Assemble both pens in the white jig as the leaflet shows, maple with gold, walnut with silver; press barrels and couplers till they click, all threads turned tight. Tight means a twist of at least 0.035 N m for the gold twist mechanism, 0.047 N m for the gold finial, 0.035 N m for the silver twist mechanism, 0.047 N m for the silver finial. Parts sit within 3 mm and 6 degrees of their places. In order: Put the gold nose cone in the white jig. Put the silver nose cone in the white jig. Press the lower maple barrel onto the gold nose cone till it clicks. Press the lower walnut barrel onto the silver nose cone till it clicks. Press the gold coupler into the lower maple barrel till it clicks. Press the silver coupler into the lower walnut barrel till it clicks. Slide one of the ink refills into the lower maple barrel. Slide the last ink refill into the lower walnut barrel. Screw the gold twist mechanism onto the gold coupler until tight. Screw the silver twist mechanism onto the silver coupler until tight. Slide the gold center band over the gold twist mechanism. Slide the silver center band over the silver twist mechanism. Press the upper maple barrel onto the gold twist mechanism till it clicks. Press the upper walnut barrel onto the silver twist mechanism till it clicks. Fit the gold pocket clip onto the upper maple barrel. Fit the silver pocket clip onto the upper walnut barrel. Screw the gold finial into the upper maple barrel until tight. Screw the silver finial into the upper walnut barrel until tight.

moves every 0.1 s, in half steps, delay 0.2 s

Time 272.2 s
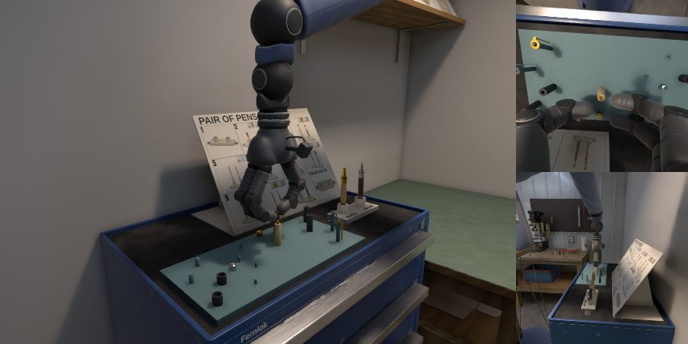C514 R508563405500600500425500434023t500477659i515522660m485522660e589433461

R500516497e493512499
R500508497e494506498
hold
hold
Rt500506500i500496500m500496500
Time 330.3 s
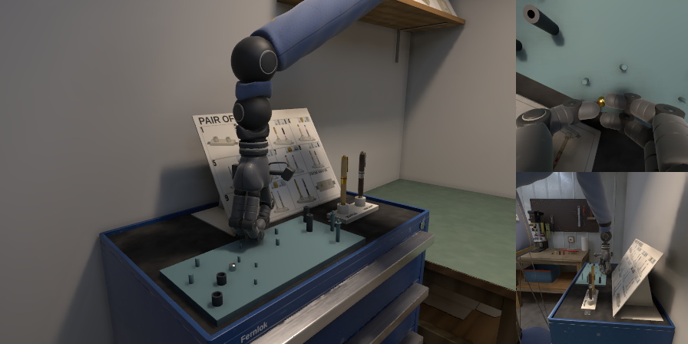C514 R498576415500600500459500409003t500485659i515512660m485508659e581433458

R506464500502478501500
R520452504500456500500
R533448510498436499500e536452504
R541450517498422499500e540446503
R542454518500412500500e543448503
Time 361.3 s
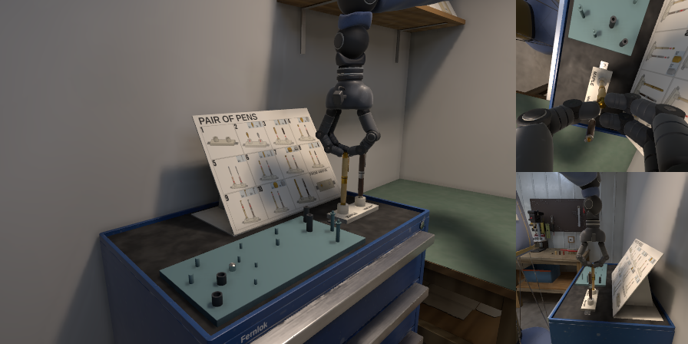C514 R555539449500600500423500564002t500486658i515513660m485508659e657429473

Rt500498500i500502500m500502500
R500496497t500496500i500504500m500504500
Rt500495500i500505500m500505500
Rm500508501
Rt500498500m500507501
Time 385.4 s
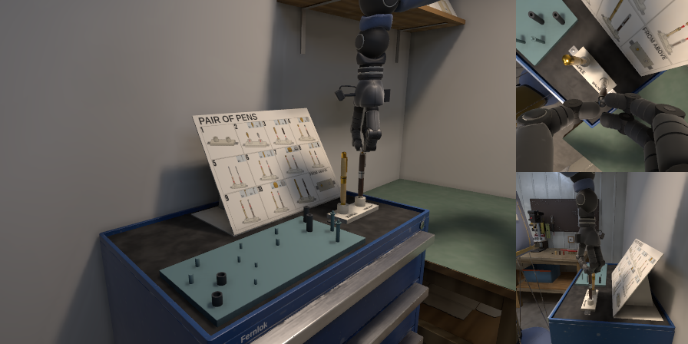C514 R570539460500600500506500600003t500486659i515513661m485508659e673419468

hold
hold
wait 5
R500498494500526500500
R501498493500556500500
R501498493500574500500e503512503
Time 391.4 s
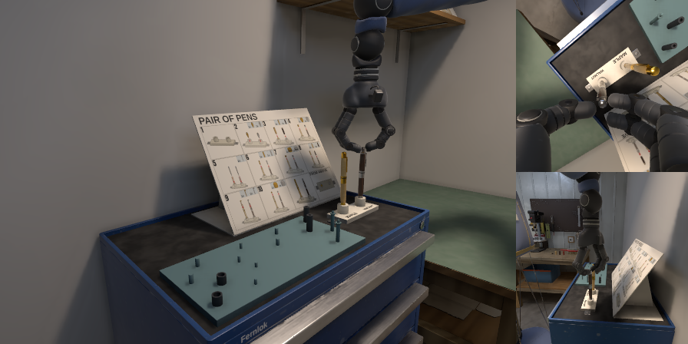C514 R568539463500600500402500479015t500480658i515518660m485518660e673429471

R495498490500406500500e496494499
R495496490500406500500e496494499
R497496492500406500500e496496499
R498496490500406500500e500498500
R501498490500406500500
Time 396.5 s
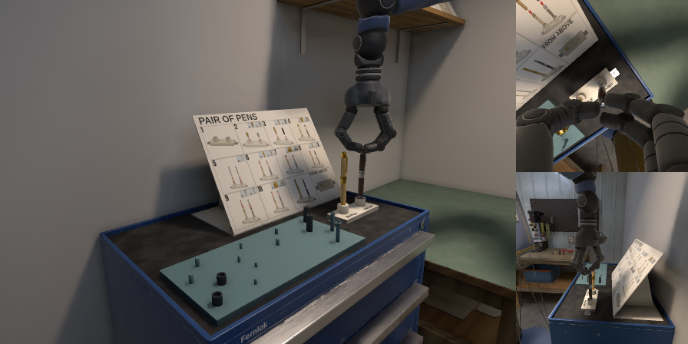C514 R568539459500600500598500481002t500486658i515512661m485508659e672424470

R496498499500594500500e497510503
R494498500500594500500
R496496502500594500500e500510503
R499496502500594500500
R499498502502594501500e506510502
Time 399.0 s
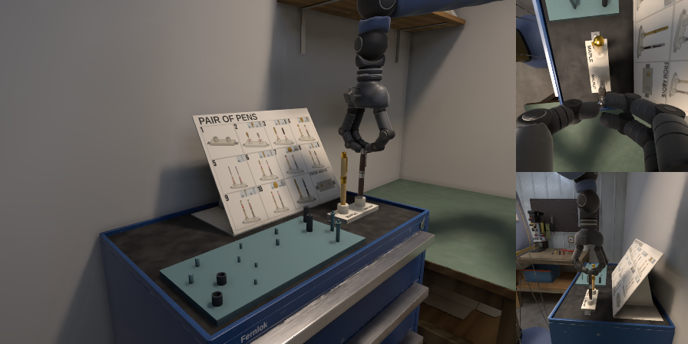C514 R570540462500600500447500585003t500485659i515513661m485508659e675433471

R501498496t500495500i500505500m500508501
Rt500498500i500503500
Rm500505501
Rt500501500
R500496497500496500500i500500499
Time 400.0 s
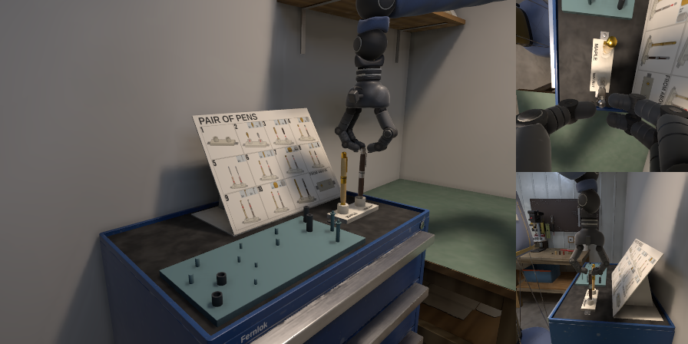C514 R570540463500600500426500567015t500480659i515518660m485518660e675433472

R494496498500406500500
R493496496500406500500
R493496496500406500500e497496500
R494496495502406501500e497490497
R495496493503408500500e496492499
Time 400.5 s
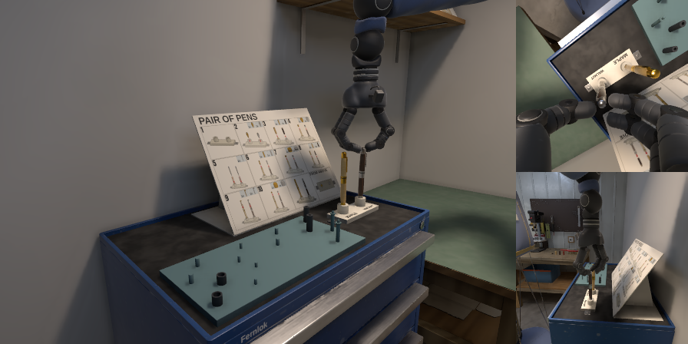C514 R568540463500600500403500475015t500480659i515518660m485518660e673430471

R497498492501406498500e494496500
R495498493500406500500e496496499
R497496492500406500500e496496499
R498496490500406500500e496496499
R499496489500406500500e498496499
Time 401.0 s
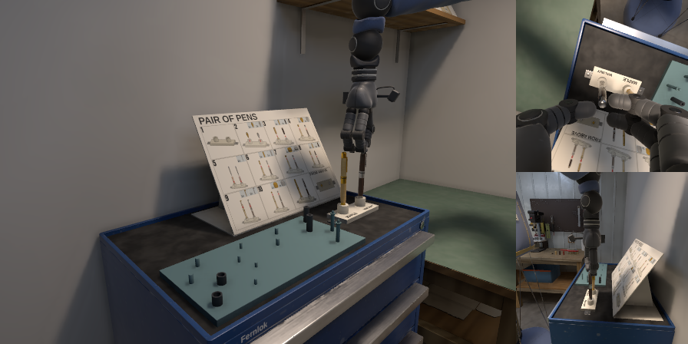C514 R567540462500600500460500408015t500480659i515518660m485518660e671427471

R501496490500406500500e501498498
R502496491500406500500e501498498
R504498490500406500500e501498498
R504498490500406500500e501498498
R505496491500406500500e504500498
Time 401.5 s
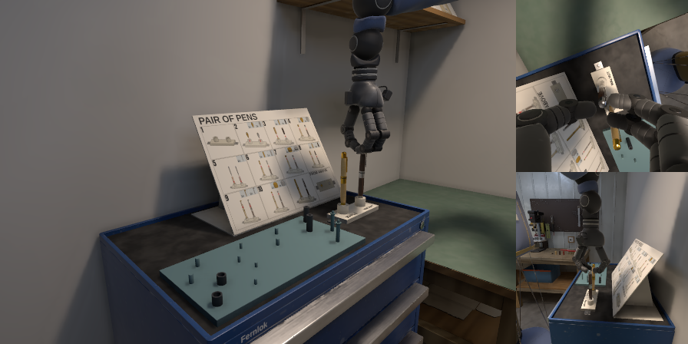C514 R567540460500600500548500412015t500480659i515518660m485518660e671425470

R505496491500406500500e507500498
R507496492500406500500e507498498
R507498495500406500500e508500499
R508498497500408500500e507500498
R507496498500408500500e510500498
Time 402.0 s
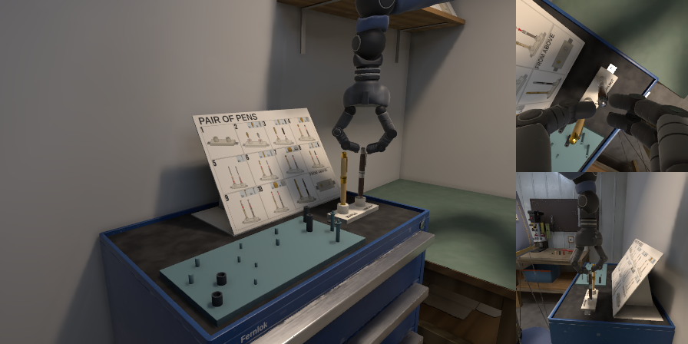C514 R568540459500600500599500484015t500480659i515518660m485518660e672423470

R507496498502410501500
R507496498500410500500
R506496500501412498500e504496498
R504498501501410498500
R502498501500410500500e507496498
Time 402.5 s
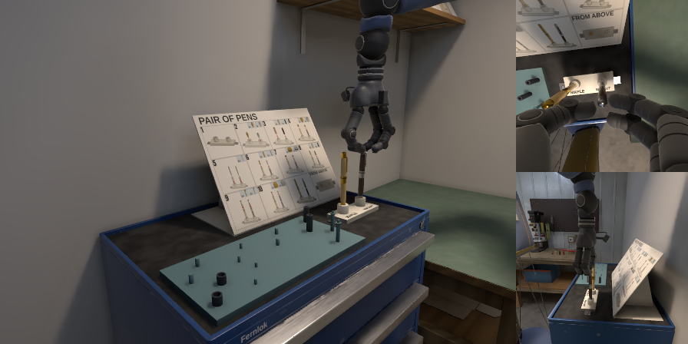C514 R570539459500600500581500559015t500480659i515518660m485518660e673423469

R503496503500410500500
R503494503500420500500
R502496501500434500500e501498498
R500498500500458500500
R500498497500484500500
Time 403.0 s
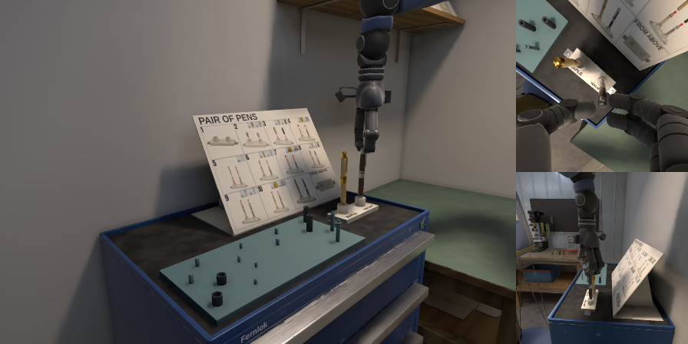C514 R571539461500600500506500600015t500480659i515518660m485518660e674420468

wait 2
R500496497
R498496499t500504500i500496500m500496500
Rt500505500i500495500m500495500
Rt500505500
Rt500504500i500495500m500495500
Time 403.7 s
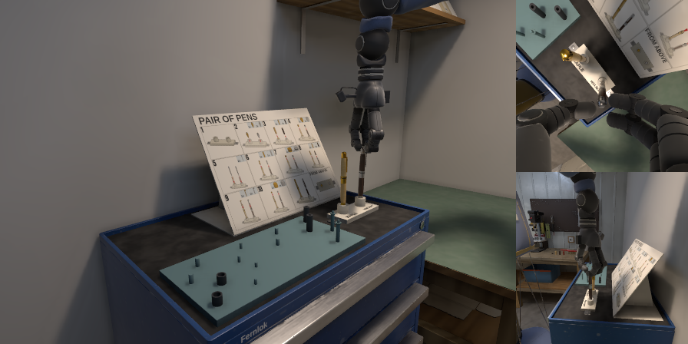C514 R570539461500600500499500600012t500482659i515516660m485516660e674420468

Rt500504500i500495500m500495500
Rt500498500i500501500m500495500
Rt500500499i500499499m500499500
Rt500501498i500498498m500500499
Rt500504498i500496499m500499499
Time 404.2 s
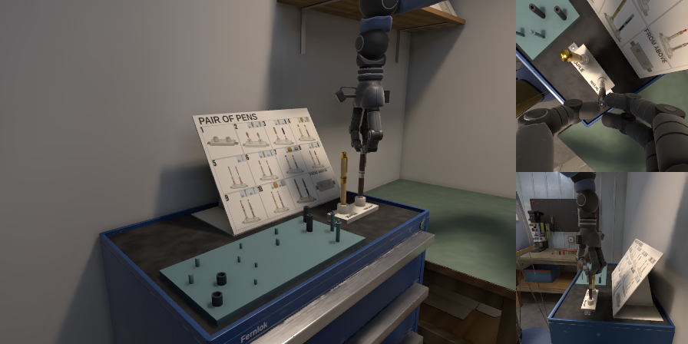C514 R570539461500600500500500600003t500486659i515513661m485510660e674420468

Ri500496499m500499499
R501496496500504500500
R500498494500526500500
R499498492500552500500t500504499i500495498
R499498492500574500500m500499500e499508502
R499498492500586500500
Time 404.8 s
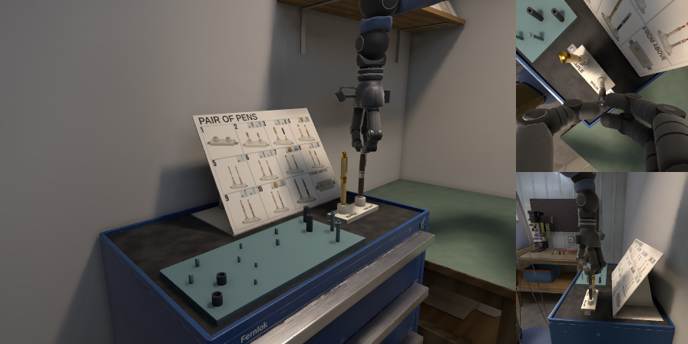C514 R570539461500600500514500599003t500486658i515513660m485509659e674421469

R497498492500590500500
R497498492500590500500e497510503
R495498493500590500500e496504502
R495498493500590500500e497508503
R494498495500590500500e499512504
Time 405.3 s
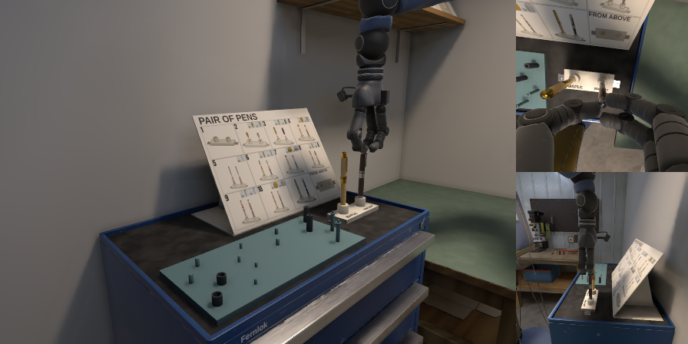C514 R570539460500600500582500557002t500486659i515513661m485508659e673422469

R494498495502590501500e497512503
R495498496502594501500e496508502
R494498498500594500500
R494498500500594500500
R494498500500594500500e499512504
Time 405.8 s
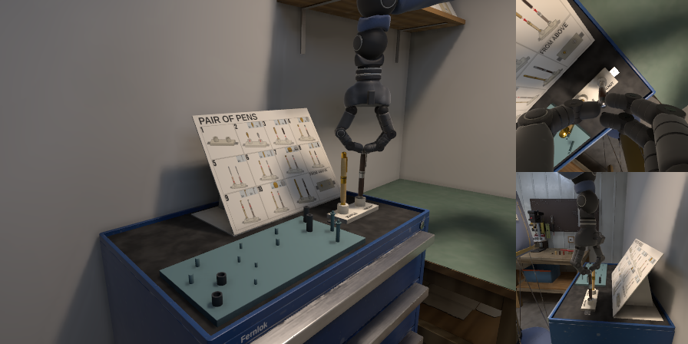C514 R568539459500600500596500472002t500486659i515513661m485508659e671424470

R497498500500594500500
R497498500500592500500e500510503
R497498503502592501500
R497498503502594501500e503512503
R500498503500594500500
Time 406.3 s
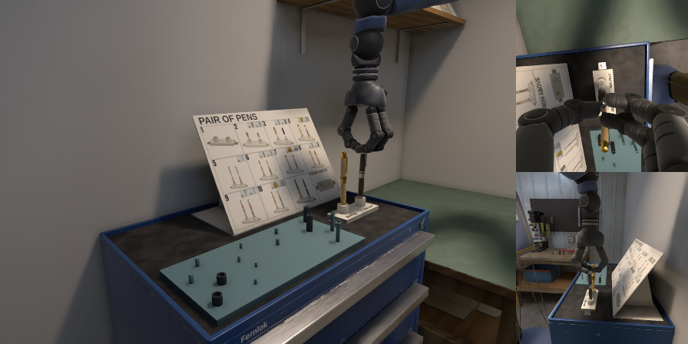C514 R567539460500600500537500407002t500486659i515513661m485508659e671426471

R500498503500596500500e506512502
R502498501500594500500
R503498503500592500500e509512502
R503498503502594501500
R504498501502594501500e507510501
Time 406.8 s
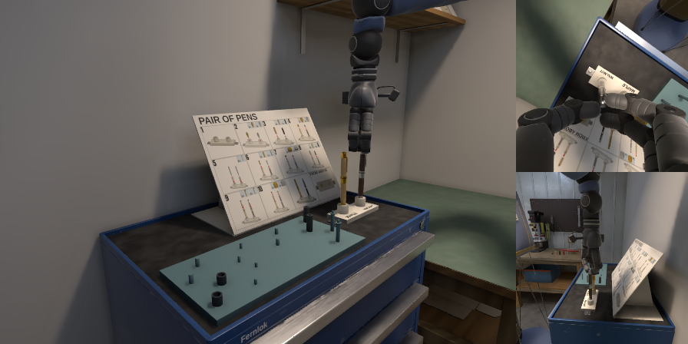C514 R567539462500600500450500414002t500486659i515513661m485508659e672428471

R506498500500594500500
R507498498500594500500
R507498498500594500500e510512501
R505498497502596501500
R507498495502594501500e508508499
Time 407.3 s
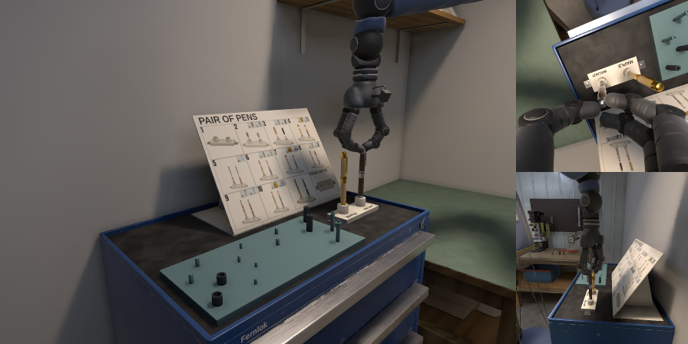C514 R568539463500600500401500487002t500486659i515513661m485508659e673430471

R505498494500592500500
R505498494500592500500
R505498494500582500500e510512501
R504498493500566500500t500502499i500495498e510506501
R502498494500538500500t500501500i500498499e504508501
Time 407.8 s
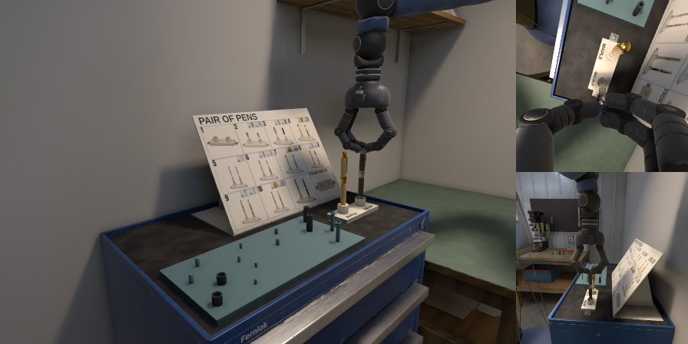C514 R570540463500600500428500569002t500486659i515513661m485508659e675432471

R501498496500512500500t500499500i500501500m500501500
Rt500498500i500502500m500502500
Rt500496500i500504500m500504500
Rt500495500i500505500m500505500
Rt500495500i500505500m500508501
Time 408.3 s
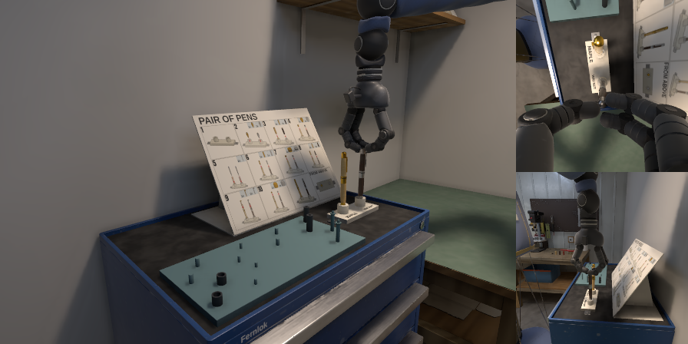C514 R570540462500600500447500585003t500486659i515514661m485508659e676433472

Rt500497500i500502500
Rm500505501
Ri500499499
R500496497500498500500
R498496499500478500500
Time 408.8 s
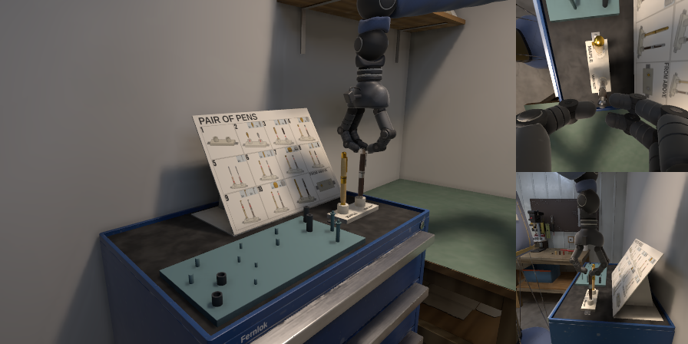C514 R570540462500600500446500584016t500480659i515519661m485517660e676433472

R497498500500452500500t500501500e500500500
R497498500500430500500
R496496499503416500500e496494499
R496496499503410500500
R494496498500406500500e496496499
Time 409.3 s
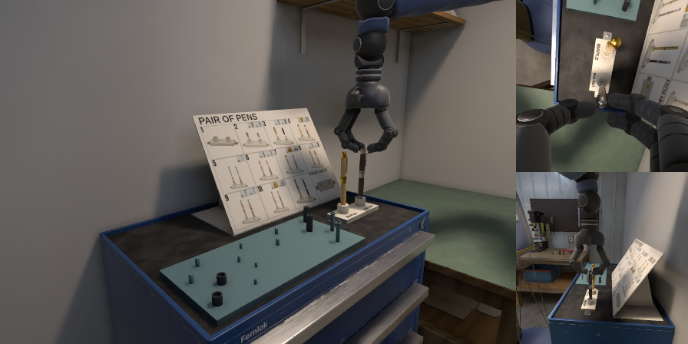C514 R570540463500600500417500555015t500481659i515518660m485518660e675432471

R494498498498404499500
R493496496500406500500e493494499
R493496496500404500500e493492499
R495496493500404500500e493494499
R497498492500406500500e497498500
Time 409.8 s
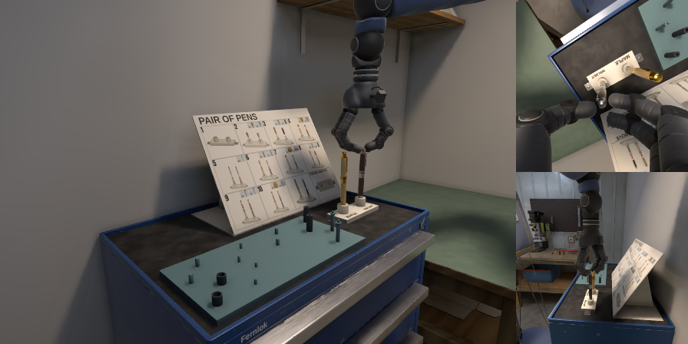C514 R568540463500600500405500468015t500481659i515518660m485518660e672429471

R495496490500406500500e497498500
R495496490500406500500e496494499
R498496490500404500500e496496499
R499496492500406500500e500500500
R501496490502406501500
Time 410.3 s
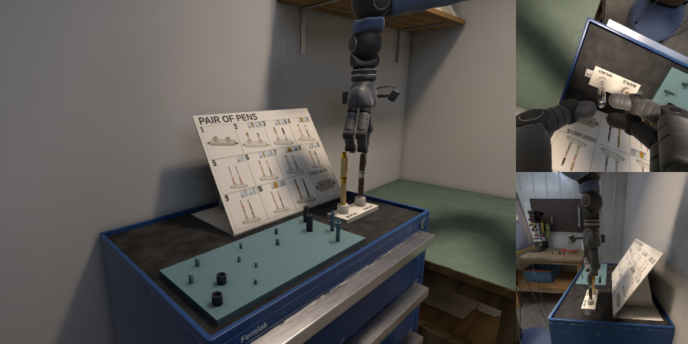C514 R566540462500600500468500405015t500481659i515518660m485518660e671427471

R502498489502406501500e500496497
R504498490501406498500e501492498
R502496491501404498500e501496498
R505496491500406500500e507498498
R507496492500406500500e510498498
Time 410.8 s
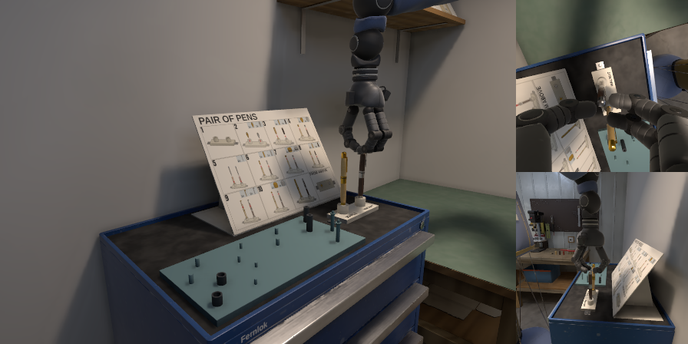C514 R567540460500600500556500417015t500481659i515518660m485518660e670425470

R505496494500408500500e507500498
R507498495500410500500e507500498
R507498495500410500500e507500498
R507496495500410500500e510500498
R507496498500410500500e510502498
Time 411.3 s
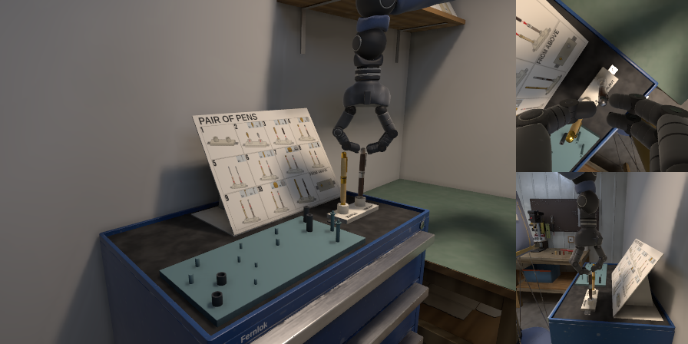C514 R568540459500600500600500492015t500481659i515518660m485518660e672423470

R507496501501408498500
R507498501501408498500e506500500
R504498501500410500500
R503496503500410500500e507498498
R503496503500418500500
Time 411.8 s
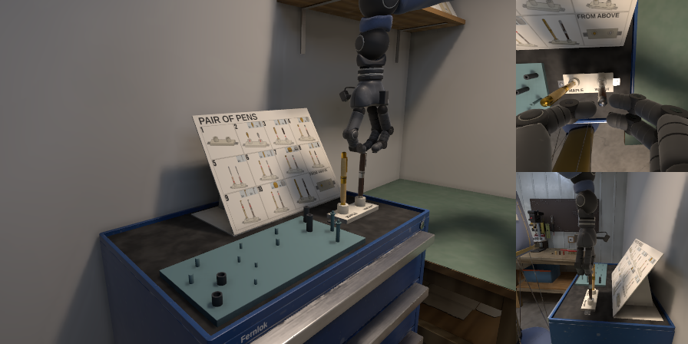C514 R570540460500600500576500565015t500481659i515518660m485518660e673422469

R503496500500434500500
R501496498500460500500
hold
R500498497501498498500
hold
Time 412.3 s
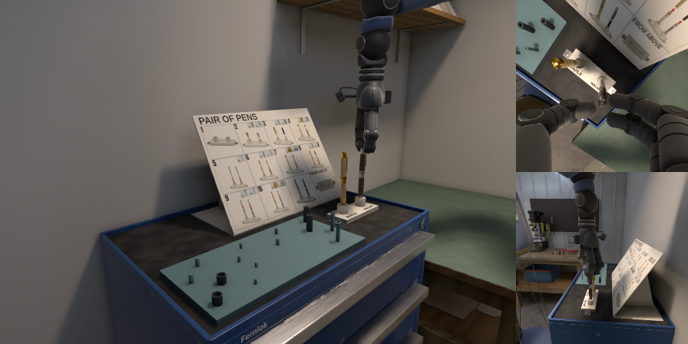C514 R571539461500600500518500598015t500481659i515518660m485518660e674421469

hold
hold
Rt500503500i500498500m500497500
Rt500505500i500495500m500495500
R498496496m500495500
Rt500504500i500495500m500495500
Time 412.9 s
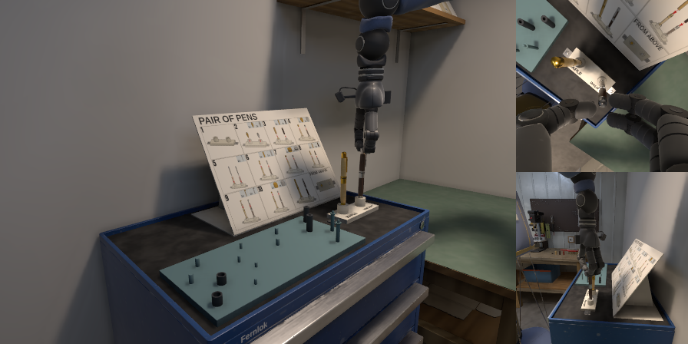C514 R571540461500600500518499598013t500482659i515518660m485517660e674421469

Rt500504500i500495500m500495500
Rt500499500i500499500m500495500
Rt500500499i500499499m500499500
Rt500506495i500494496m500496497
Rt500512493i500490495m500493495
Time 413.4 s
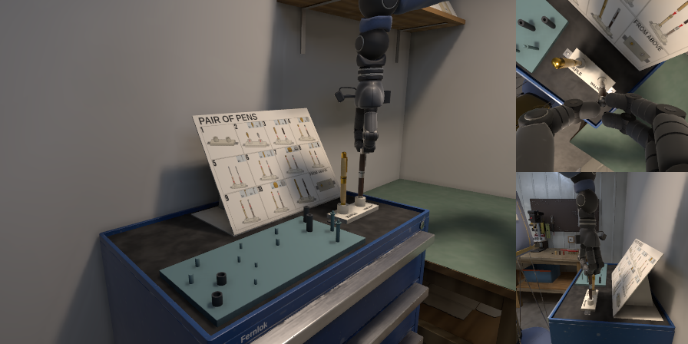C514 R570539461500600501518499598004t500485659i515513661m485509660e673421469

Rt500514491i500488494m500491494
R501496496
Rt500514491i500485493m500495498
hold
R500498497i500484492
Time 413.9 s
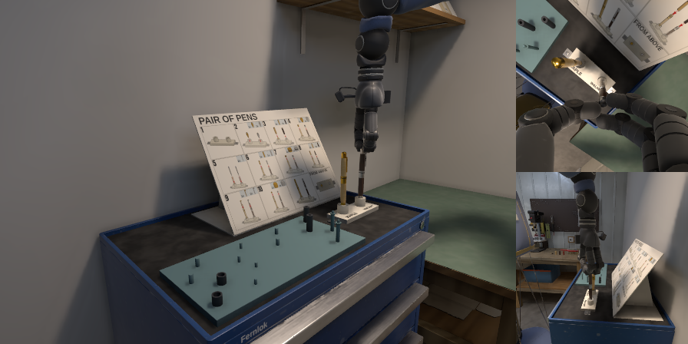C514 R571539461500600501518499598000t500487659i515514661m485502655e673421469

Rt500514491m500497499
hold
hold
R501498496500516500500e506502500
R500498494499534502500
R498498493500550500500
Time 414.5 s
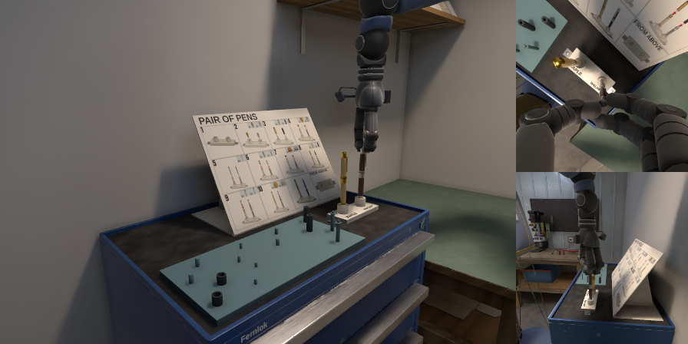C514 R571539461500600501523499597000t500488659i515515661m485501656e674421469

R498498493500562500500t500514491i500482491m500496498e496506502
R497498492500566500500
R497498492500566500500
R497500492500566500500e500508503
R495500493500566500500e497506503
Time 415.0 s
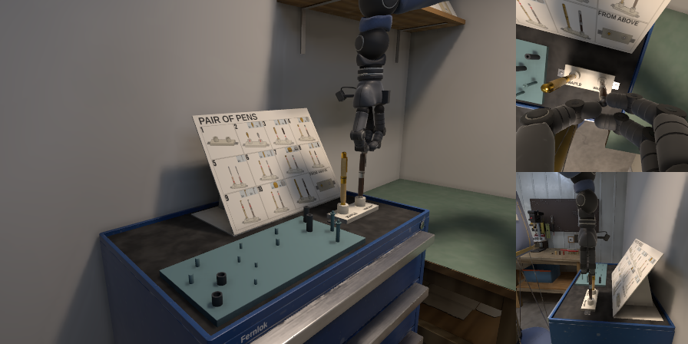C514 R570539460500600500567500574000t500488659i515515661m485500656e673421469

R495500493500566500500e499508504
R494500495500568500500e499510504
R495500496500566500500e500510503
R495500496502566501500
R494500498502566501500
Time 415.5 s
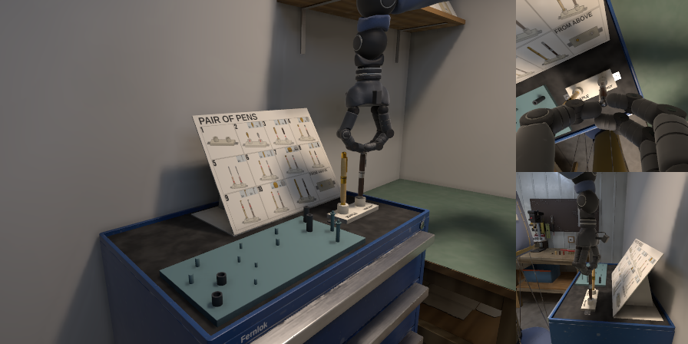C514 R568539459500600500599500512000t500488659i515515661m485500656e671423469

R496500499500566500500e502510504
R497500500500566500500
R496500499500566500500e500508503
R496500499500568500500
R497500500500566500500
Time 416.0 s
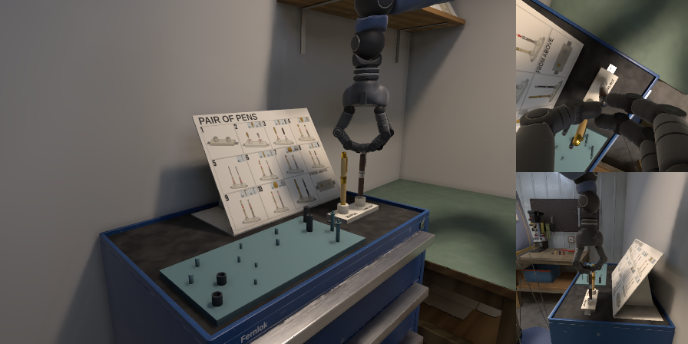C514 R567539460500600500587500450000t500488659i515515661m485500656e670424470

R499500502502566501500e506508502
R499500502502566501500
R499500502500566500500
R499500502500566500500e503510503
R500500503500568500500
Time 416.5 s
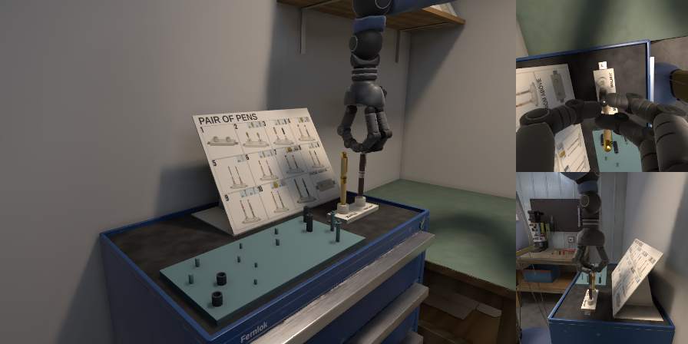C514 R566539461500600500539500408000t500488659i515515661m485500656e670426471

R502500501502568501500
R502500501502566501500e511510502
R503500503500564500500
R502500501500554500500
R501500498502540501500
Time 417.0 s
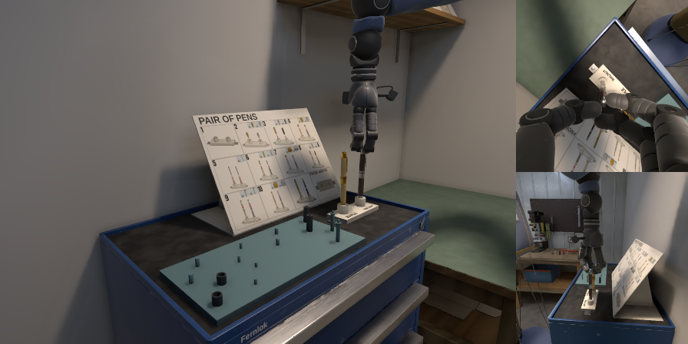C514 R567539462500600500476500403000t500488659i515515661m485500656e671427471

R501500498502522501500
R501500498500506500500
hold
hold
R501500496500508500500e503500500
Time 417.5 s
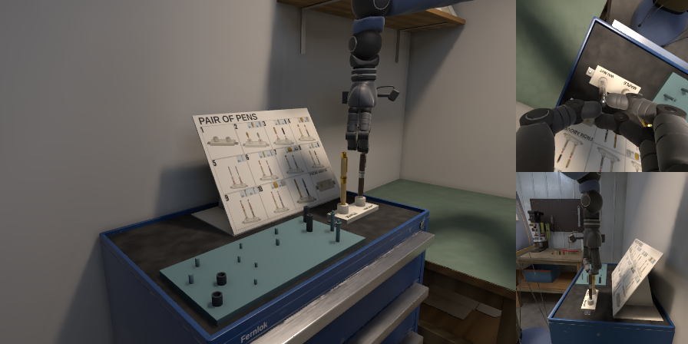C514 R567539463500600500458500409000t500488659i515515661m485500656e671428471

R501500496500520500500e503500500
R501500498502530501500
R503500500502536501500
R504500498500540500500
R503500497500540500500
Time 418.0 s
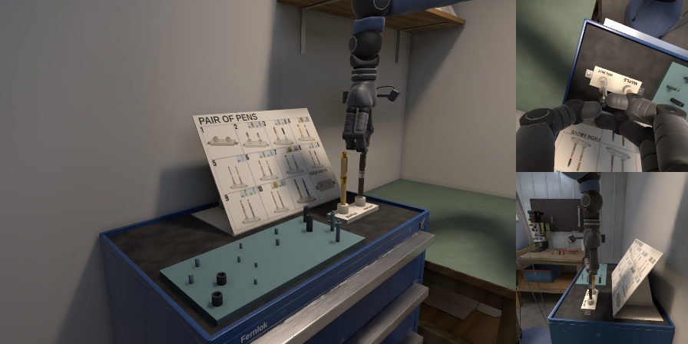C514 R567539463500600500439500420000t500488659i515515661m485500656e672428471

R501500498501540498500e502504501
R503500500501540498500
R504500498500532500500t500514491i500481490
R503500497502524501500
R503500497502514501500
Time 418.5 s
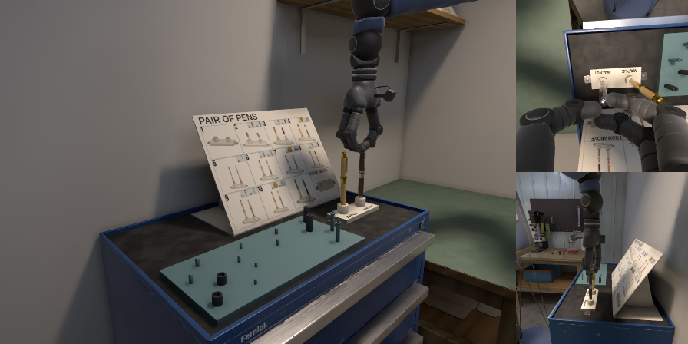C514 R568539463500600500415500448000t500488659i515515661m485500656e673430471

hold
hold
hold
R498498496t500511494i500484492m500499500
R495496496t500508496i500486493m500501501
Rt500506497i500488494m500502502
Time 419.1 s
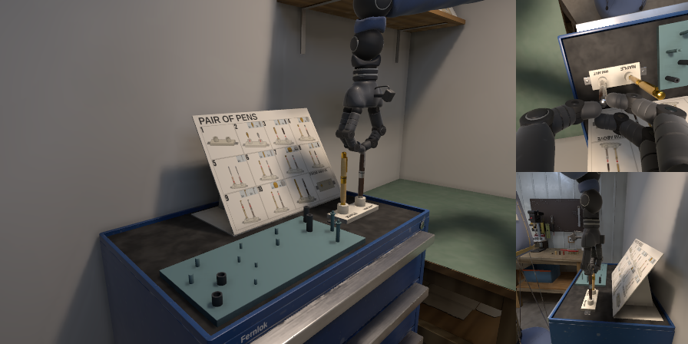C514 R568539463500600500412500453000t500488659i515515661m485500656e673430471

R500498497501498498500t500505497i500489494m500503501
R501498496500488500500t500504498i500490495m500503502
R498498496500480500500t500503498i500491495m500503501e503498500
R498498496500474500500i500492496m500503501
R497498495500470500500m500502501
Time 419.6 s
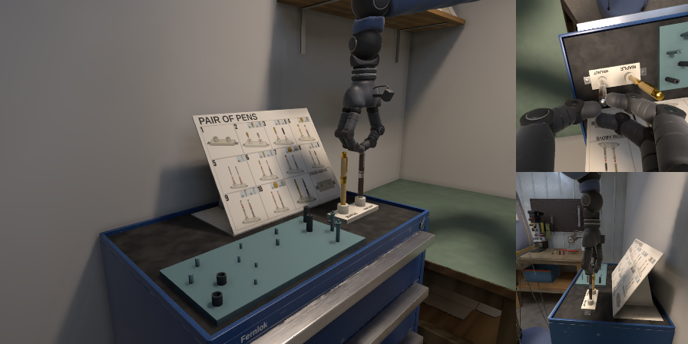C514 R567539463500600500414500450000t500488660i515514662m485503658e672430471

R498498493500472500500i500493497
R500498494500476500500m500501501
R501496496500486500500t500503499
hold
R500498497
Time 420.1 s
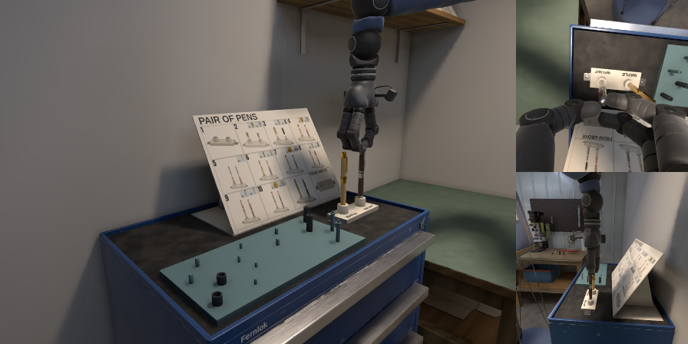C514 R567539463500600500430500429000t500487660i515514662m485506659e672429471

Rt500502499i500495498
Rt500501499i500498499
Rt500499500i500501500m500501500
Rt500498500i500503500m500502500
Rt500496500i500504500m500504500
Rt500495500i500505500m500505500
Rt500495499i500505499m500510500
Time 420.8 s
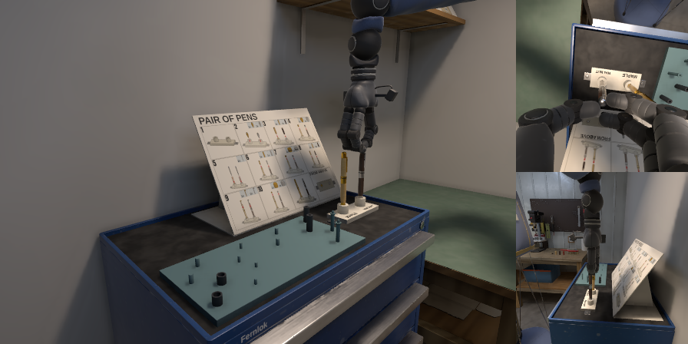C514 R567539463500600500430500428005t500485660i515516662m485508659e671429471

Ri500502499
Ri500500499
Rt500500499m500503501
Ri500499499
hold
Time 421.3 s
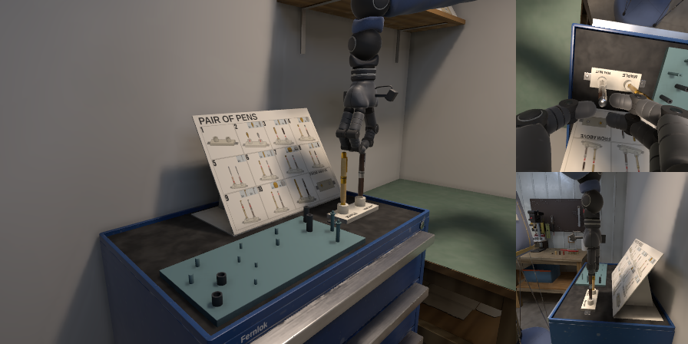C514 R567539463500600500430500428016t500480659i515519661m485518660e671429471

R500494497t500496500i500503499m500504500
R500480494t500493500i500507500m500508500
R498464493502502501500t500493500e505484494
R489450491500512500500
R481440486500524500500e482460490
R472442481501530498500e474446488
